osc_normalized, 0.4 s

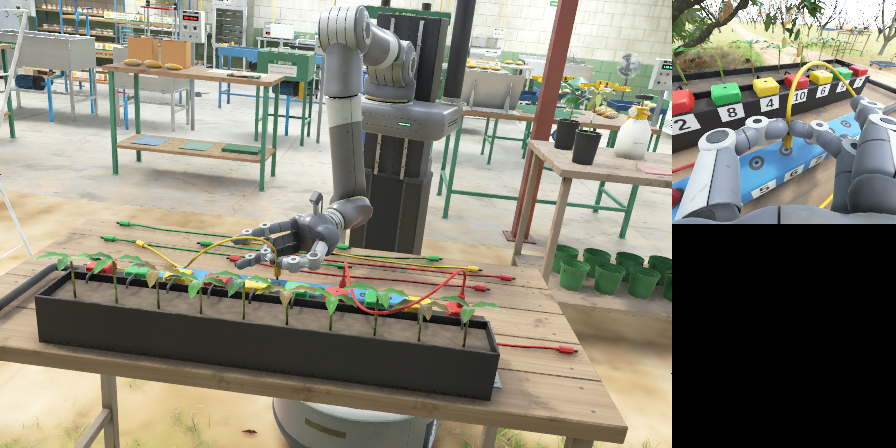R 699 24 90, 97 -16 -21, -16 -99 0, 0, tips 0 -8 157, 30 95 176, 0 16 159, -30 95 176. Base. Camera 1640 534 572, -87 -36 -34, -41 91 9

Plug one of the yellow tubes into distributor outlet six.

[0.026, 0.000, -0.056, 0.000, 0.000, 0.000, 1.00, 0.000, 0.000, 0.000, 0.000, 0.000, 0.000, 0.000, 0.000, 0.000, 0.000, 0.000, 0.000, 0.000, 0.000, 0.000]
